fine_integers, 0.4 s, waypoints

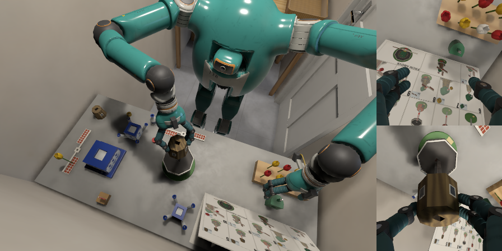R 531 -69 257, 30 30 -91, -70 71 0, 56, tips 0 -39 145, 12 35 146, -12 34 146. L 563 304 229, 19 2 -98, -24 97 -3, 94, tips 0 56 145, 12 -55 147, -12 -55 147. Base. Camera 737 25 832, -44 -13 -89, -34 94 3
53062,-6873,25729,-10385,25263,2300,5631,0,-3851,14525,1152,3549,14627,-1151,3431,14648,56339,30406,22870,-3594,29263,-91,9369,0,5605,14526,1151,-5487,14658,-1152,-5461,14663,0,0,0

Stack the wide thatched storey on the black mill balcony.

53092,-6871,18024,-10380,25258,2297,4186,0,-2172,14227,1152,2283,14425,-1151,2164,14441,56312,30434,22856,-3593,29266,-91,9474,0,5628,14523,1152,-5521,14654,-1152,-5458,14657,1,5,2
